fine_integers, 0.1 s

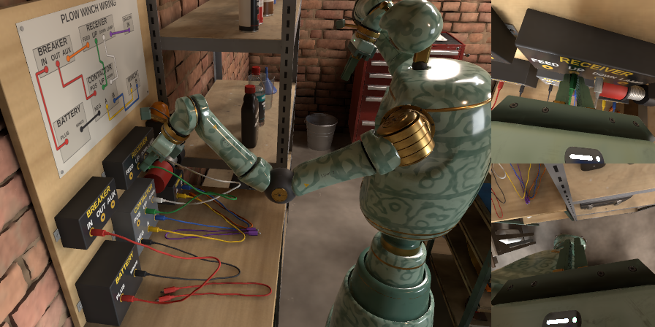R 262 -106 418, 32 12 -94, 35 -94 0, 6. L 669 407 278, 64 18 -75, 26 -96 -1, 14. Base. Camera 65 1118 794, 35 -79 -50, -92 -40 0
26234,-10578,41832,-29856,-5329,-5329,610,66858,40667,27785,-28218,-3737,-10717,1365,0,0,0

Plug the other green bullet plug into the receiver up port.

26395,-10493,41804,-29863,-5331,-5308,805,67919,41019,27833,-28186,-3770,-10944,27,-9,-1,0
